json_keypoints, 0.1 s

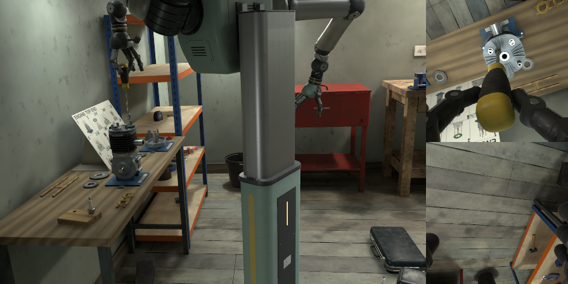R 94 -634 202, 26 5 -96, 62 76 21, 117, tips 0 -68 145, 23 67 147, 0 67 147, -23 67 147. L 531 58 467, 0 -1 -100, -14 99 -1, 24, tips 0 21 144, 23 -78 145, 0 -21 146, -23 -78 145. Base. Camera -784 1033 596, 64 -72 -27, -76 -65 -5
{"right": {"points": [62.3, -640.5, 317.7, 51.7, -686.6, 187.8, 136.4, -582.3, 216.5], "thumb": [0.0, -68.3, 145.1], "index": [23.0, 66.6, 147.1], "middle": [0.0, 66.7, 146.7], "ring": [-23.0, 67.1, 146.8]}, "left": {"points": [530.4, 58.6, 586.6, 528.0, 79.7, 466.5, 534.1, 36.1, 466.8], "thumb": [0.0, 21.0, 143.9], "index": [23.0, -77.7, 144.6], "middle": [0.0, -20.7, 145.8], "ring": [-23.0, -78.1, 145.2]}, "base": [0.0, 0.0, 0.000]}

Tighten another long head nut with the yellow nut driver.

{"right": {"points": [62.6, -640.4, 317.5, 51.9, -686.7, 187.6, 136.8, -582.1, 216.4], "thumb": [0.0, -69.2, 145.1], "index": [23.0, 65.9, 147.2], "middle": [0.0, 66.5, 147.1], "ring": [-23.0, 66.2, 146.8]}, "left": {"points": [531.5, 53.8, 586.2, 523.1, 64.4, 466.0, 540.4, 40.9, 466.3], "thumb": [0.0, -4.0, 132.2], "index": [23.0, -78.5, 144.5], "middle": [0.0, 16.6, 125.9], "ring": [-23.0, -77.7, 145.3]}}
